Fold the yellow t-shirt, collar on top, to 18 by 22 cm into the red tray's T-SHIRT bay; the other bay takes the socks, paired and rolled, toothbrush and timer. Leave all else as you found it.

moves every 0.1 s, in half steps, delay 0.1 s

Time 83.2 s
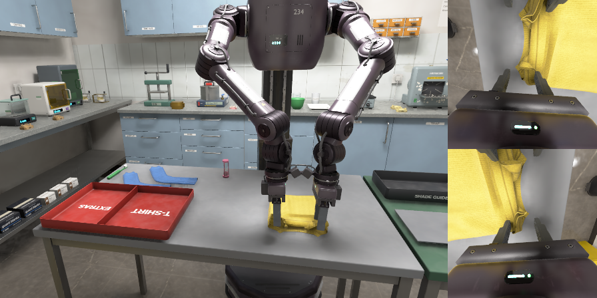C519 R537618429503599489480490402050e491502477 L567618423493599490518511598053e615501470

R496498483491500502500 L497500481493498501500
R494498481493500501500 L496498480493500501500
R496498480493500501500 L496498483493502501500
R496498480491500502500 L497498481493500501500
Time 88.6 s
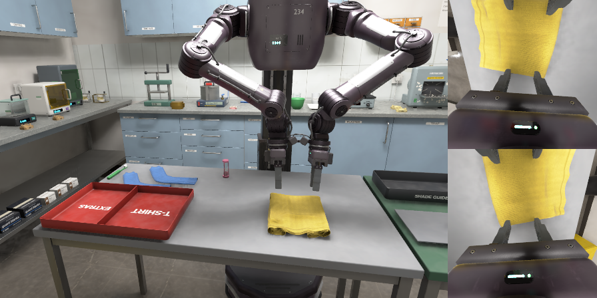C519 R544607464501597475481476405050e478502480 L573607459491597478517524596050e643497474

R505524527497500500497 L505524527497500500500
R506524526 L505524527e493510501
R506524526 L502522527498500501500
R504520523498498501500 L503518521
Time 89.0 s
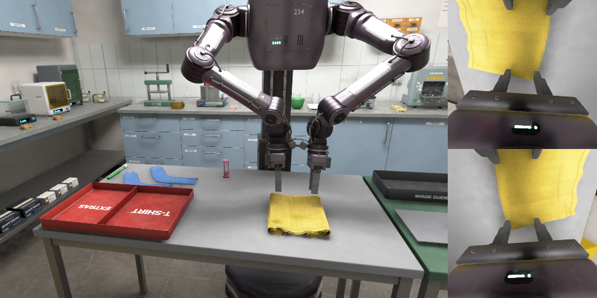C519 R546613470500597474481475405047e479506482 L574613465490597476517525595050e643499475

R503516519 L503516519497500500497
R502510514 L503512513
R502506509499500498500 L501508510500500500500
hold
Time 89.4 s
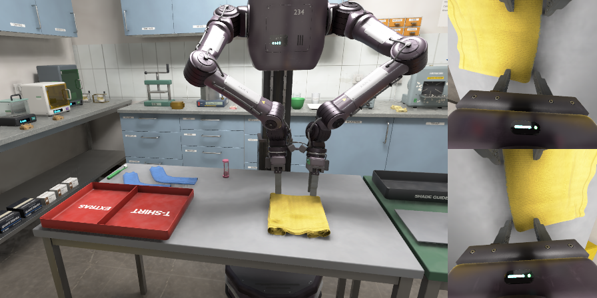C519 R546616474500596474482474405047e481508483 L575616468490596475517526595049e643501476

R498500504 L500500503
L500498503
hold
hold
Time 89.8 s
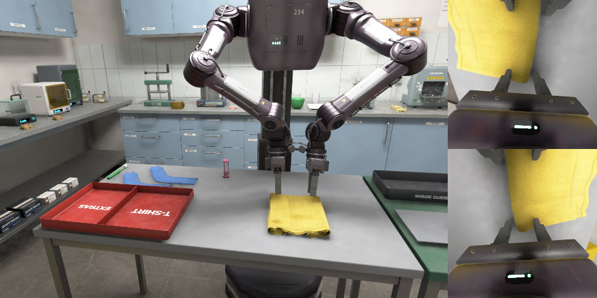C519 R546616474501596473482474405047e480508483 L575616468490596475517526595047e643502476

hold
R501502502 L500502500
R501508502 L498506501
R500512503e510500497 L500510503
R498512501 L500512503
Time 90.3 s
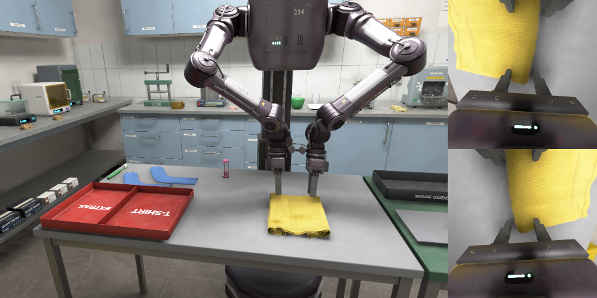C519 R547618474501596473482474405047e481508483 L575618468490596475517526595047e642502476

R498512501 L500514503
R500514503 L500516503
R500514503 L500514503
R500512503 L500512503
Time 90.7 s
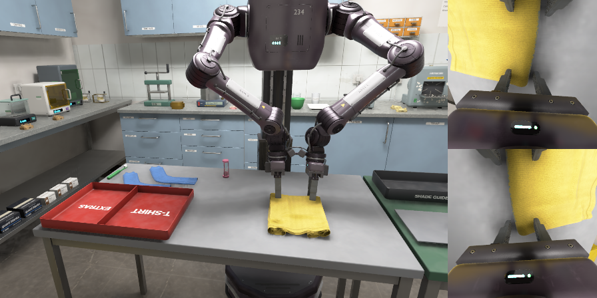C519 R546621474501596473482474405047e483509483 L575621469490596475517526595047e641504476

R500508503 L500508503
R500506503 L500506503
hold
hold
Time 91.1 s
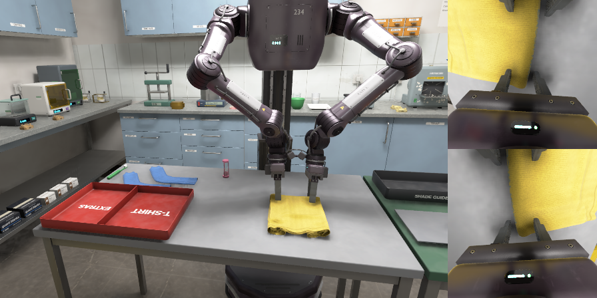C519 R547623474501596473482474405047e483510483 L575623469490596475517526595047e640505477

L500498500
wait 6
R498500501500500500495 L500498503500500500495
hold
L498500501
hold
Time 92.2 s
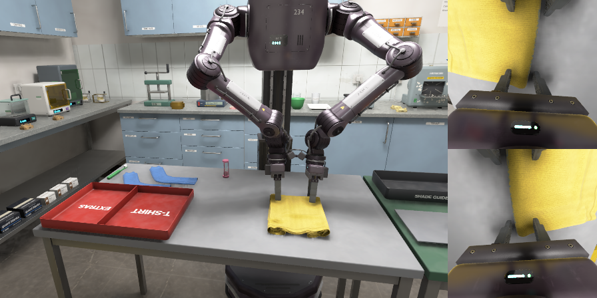C519 R546623474501596473482474405042e483510483 L575623469490596475517526595047e640505477

hold
hold
R501498502500500500495 L500498503500500500495
R501500502
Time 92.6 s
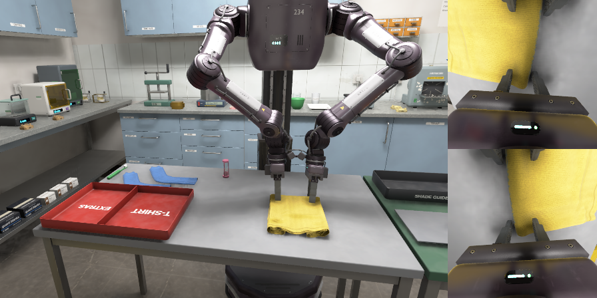C519 R546623474501596473482474405038e483510483 L575623469490596475517526595037e640505477

R500500503500500500497 L501500502
R500500503
hold
R500500503500500500496 L500500503500500500493
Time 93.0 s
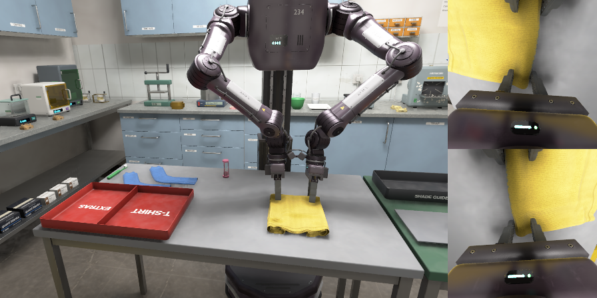C519 R547623474501596473482474405035e483510483 L575623469490596475517526595037e640505477

hold
hold
hold
R500500500500500500494 L498500501500500500496
hold
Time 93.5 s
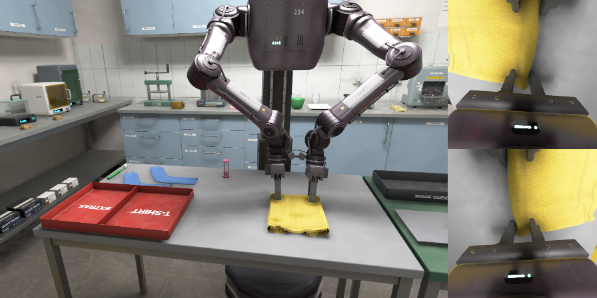C519 R547623474501596473482474405025e483510483 L575623469490596475517526595026e640505477

hold
R500500503
R500502503500500500495 L501500502500500500494
hold
hold
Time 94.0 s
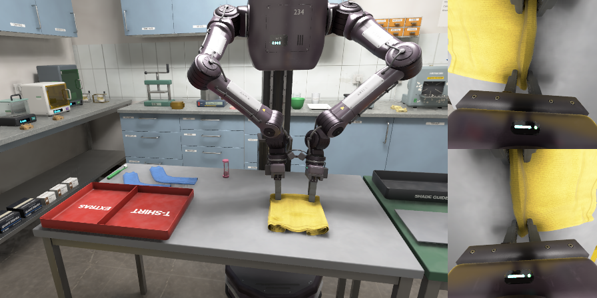C519 R547623474500596473482474405021e484510483 L575623469490596476517526595020e640505477

hold
L498502501
hold
R498502501
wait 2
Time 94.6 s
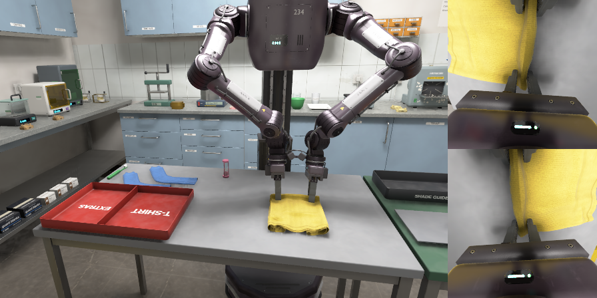C519 R547623474500596473482474405021e484510483 L575623469490596475517526595020e640505477

R500500503500500500495 L501502502500500500495
hold
L500500503
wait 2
R498502501500500500493 L501502502500500500494
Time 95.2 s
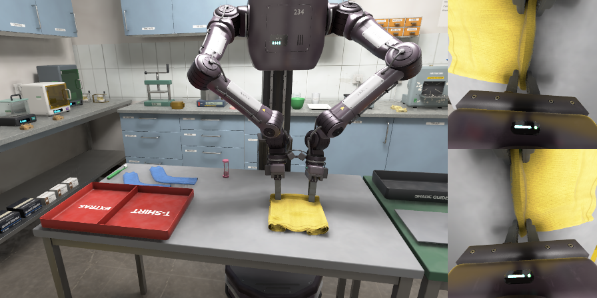C519 R547623474500596473482474405017e484510483 L575623469490596475517526595016e640505477

hold
hold
R498502501500502500494 L500502500500500500494
R498504501500502500494 L500502500500500500494
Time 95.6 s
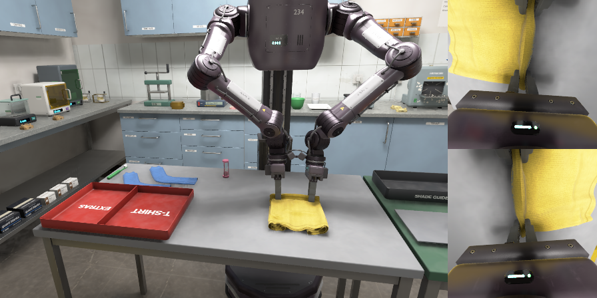C519 R547623474501596473482474405011e484510483 L575623469490596475517526595012e640505477

R497506500500500500500
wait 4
R498504501
hold
R497502500 L501500502
R497498500 L501496502
